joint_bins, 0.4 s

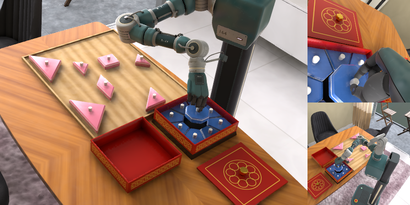R joints 71 33 -79 126 47 -75 53, 436 59 855, 1 1 -100, 78 62 2, 3, tips 15 34 124, 16 59 125, 7 45 63, -10 43 56, -22 41 51. Torso joints 591. Base. Camera 1622 486 1909, -68 -35 -65, -53 84 9

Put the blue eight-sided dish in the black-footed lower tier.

115 129 121 124 113 138 127 0 128 128 128 128 128 128 128 128 128 128 128 128 128 128 128 128 128 128 128
